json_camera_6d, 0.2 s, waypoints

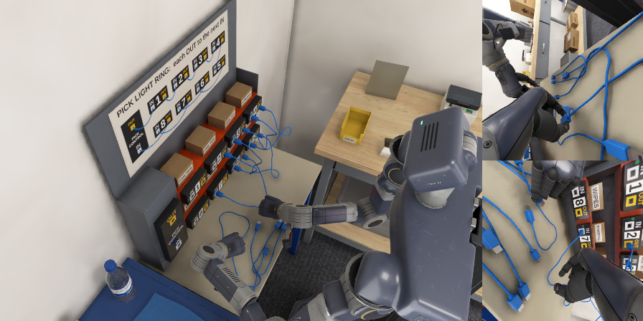R 112 193 1413, 15 11 98, -96 -21 17, 6, tips 15 32 125, 16 62 126, 7 44 74, -10 41 66, -21 39 59. L -36 317 1358, -17 12 98, -96 21 -19, 2, tips 12 -35 124, 16 -58 126, 7 -45 63, -10 -42 56, -22 -42 51. Base. Camera 1280, 1 -65 -76
{"right": {"position": [0.112, 0.193, 1.413], "rotation": [-0.224, 0.972, -0.072, -0.964, -0.210, 0.165], "gripper": 0.006, "thumb": [0.015, 0.032, 0.125], "index": [0.016, 0.062, 0.126], "middle": [0.007, 0.044, 0.074], "ring": [-0.010, 0.041, 0.066], "little": [-0.021, 0.039, 0.059]}, "left": {"position": [-0.036, 0.317, 1.358], "rotation": [0.228, 0.970, -0.084, -0.959, 0.209, -0.193], "gripper": 0.002, "thumb": [0.012, -0.035, 0.124], "index": [0.016, -0.058, 0.126], "middle": [0.007, -0.045, 0.063], "ring": [-0.010, -0.042, 0.056], "little": [-0.022, -0.042, 0.051]}, "base": [0.000, 0.000, 0.000]}

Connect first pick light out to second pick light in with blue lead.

{"right": {"position": [0.122, 0.231, 1.416], "rotation": [-0.344, 0.938, -0.052, -0.910, -0.319, 0.265], "gripper": 0.006, "thumb": [0.015, 0.032, 0.125], "index": [0.016, 0.062, 0.126], "middle": [0.007, 0.044, 0.074], "ring": [-0.010, 0.041, 0.066], "little": [-0.021, 0.039, 0.059]}, "left": {"position": [-0.036, 0.317, 1.358], "rotation": [0.224, 0.971, -0.083, -0.960, 0.205, -0.194], "gripper": 0.000, "thumb": [0.020, -0.068, 0.107], "index": [0.023, -0.025, 0.107], "middle": [0.007, -0.045, 0.063], "ring": [-0.010, -0.041, 0.057], "little": [-0.022, -0.042, 0.051]}, "base": [0.000, 0.000, 0.000]}
